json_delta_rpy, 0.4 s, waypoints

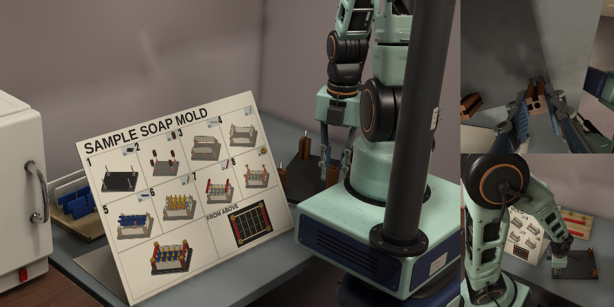R 258 -164 93, 0 0 -100, -92 -38 0, 23. Base. Camera -543 996 796, 62 -65 -43, -71 -70 3

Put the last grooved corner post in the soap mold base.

{"arm": {"position": {"x": 0.0, "y": 0.1, "z": -10.5}, "grip": 0.09}, "base": {"forward": 0.1, "left": -0.1, "turn_left": 0.0}}
